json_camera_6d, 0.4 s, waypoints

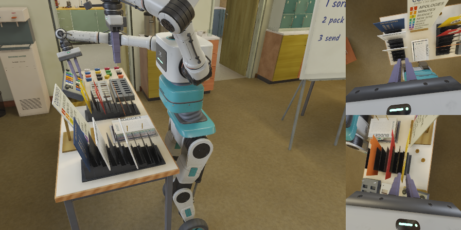R -562 -224 1435, 29 93 24, -92 34 -20, 18. L -221 -222 950, -3 88 48, -35 -46 82, 14. Base. Camera 1540, 3 -87 -49
{"right": {"position": [-0.562, -0.224, 1.435], "rotation": [0.269, 0.157, -0.950, -0.919, 0.339, -0.204], "gripper": 0.018}, "left": {"position": [-0.221, -0.222, 0.950], "rotation": [-0.938, 0.144, -0.315, -0.345, -0.461, 0.818], "gripper": 0.014}, "base": [0.000, 0.000, 0.000]}

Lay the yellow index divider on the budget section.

{"right": {"position": [-0.556, -0.202, 1.450], "rotation": [0.268, 0.159, -0.950, -0.920, 0.334, -0.204], "gripper": 0.018}, "left": {"position": [-0.221, -0.223, 0.950], "rotation": [-0.938, 0.145, -0.313, -0.345, -0.460, 0.818], "gripper": 0.014}, "base": [0.000, 0.000, 0.000]}
